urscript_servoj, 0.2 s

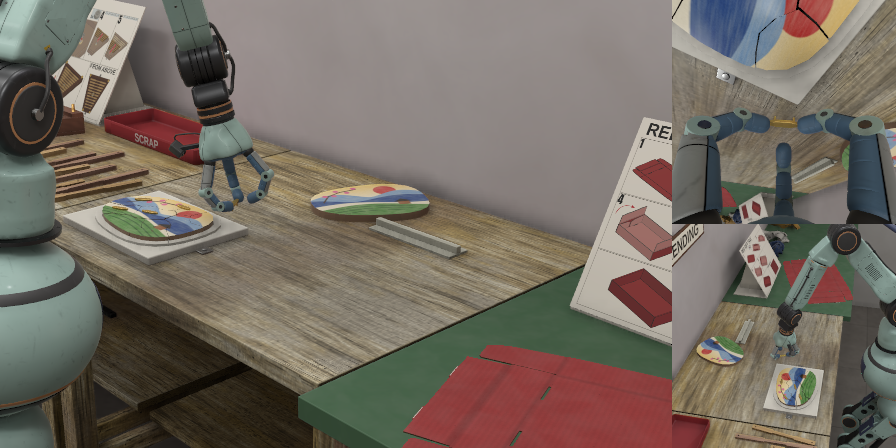R joints -20 28 120 -40 26 53, 410 90 62, 14 -21 -97, 99 7 13, 32, tips 0 -26 133, 21 12 132, -19 11 131. Torso joints 277. Base. Camera -548 -1307 660, 60 72 -35, 77 -64 1
servoj([-0.3415, 0.4894, 2.0991, -0.7046, 0.4557, 0.9275])
rq_move(198)
set_thumb([0.000, -0.026, 0.133])
set_index([0.021, 0.012, 0.132])
set_middle([-0.019, 0.011, 0.131])
set_torso([0.277])
set_base([0.000, 0.000, 0.0000])

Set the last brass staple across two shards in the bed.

servoj([-0.4511, 0.4364, 2.2459, -0.8441, 0.3924, 1.0665])
rq_move(205)
set_thumb([0.000, -0.023, 0.131])
set_index([0.020, 0.009, 0.131])
